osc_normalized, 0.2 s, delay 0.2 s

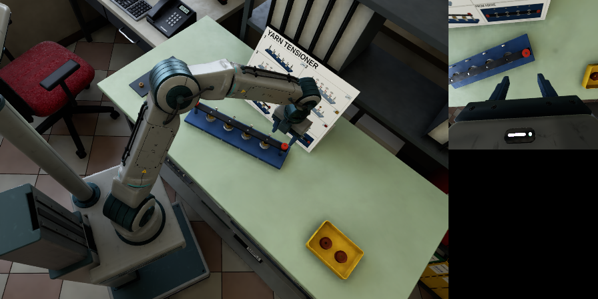R 586 33 201, 0 0 -100, 37 -93 0, 60. Base. Camera 145 -299 1040, 25 38 -89, 90 -42 7

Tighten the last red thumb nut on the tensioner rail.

done
